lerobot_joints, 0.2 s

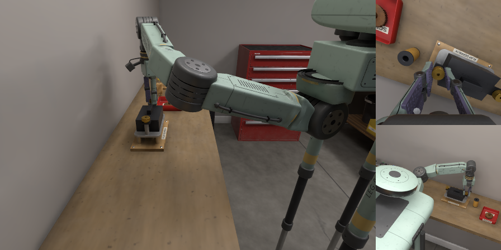R joints -19 105 77 87 -105 -104 85, 703 -244 118, 0 0 -100, -39 92 0, 24. Torso joints 610. Base. Camera 570 534 406, 0 -89 -46, -100 0 1
{"j1.pos": -18.5, "j2.pos": 105.2, "j3.pos": 76.6, "j4.pos": 87.1, "j5.pos": -105.1, "j6.pos": -103.6, "j7.pos": 84.8, "grip.pos": 20, "t1.pos": 609.8, "forward.pos": 0.0, "left.pos": 0.0, "turn_left.pos": 0.0}

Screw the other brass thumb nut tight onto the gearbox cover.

{"j1.pos": -18.2, "j2.pos": 104.6, "j3.pos": 76.0, "j4.pos": 86.6, "j5.pos": -104.4, "j6.pos": -104.4, "j7.pos": 114.4, "grip.pos": 15, "t1.pos": 609.0, "forward.pos": -0.1, "left.pos": 0.1, "turn_left.pos": 0.0}
